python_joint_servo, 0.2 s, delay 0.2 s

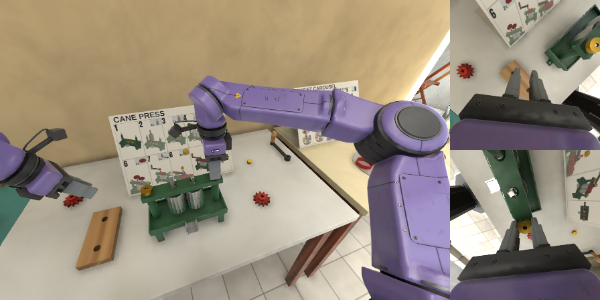R joints 129 33 70 95 87 110 -62, 484 -117 193, 0 0 -100, 99 -13 0, 27. L joints 131 60 63 103 95 81 -37, 534 214 182, 27 -37 -89, -80 -60 1, 22. Torso joints 570. Base. Camera 132 -28 540, 75 -26 -60, -33 -95 0
right.servo_j([2.258, 0.574, 1.219, 1.653, 1.510, 1.928, -1.086])
right.gripper.move(0.027)
left.servo_j([2.290, 1.042, 1.108, 1.805, 1.656, 1.421, -0.652])
left.gripper.move(0.022)
torso.move(0.570)
base.move(0.000, 0.000, 0.000)

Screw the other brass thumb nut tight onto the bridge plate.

right.servo_j([2.247, 0.578, 1.232, 1.656, 1.497, 1.937, -0.044])
right.gripper.move(0.000)
left.servo_j([2.290, 1.043, 1.108, 1.806, 1.656, 1.421, -0.653])
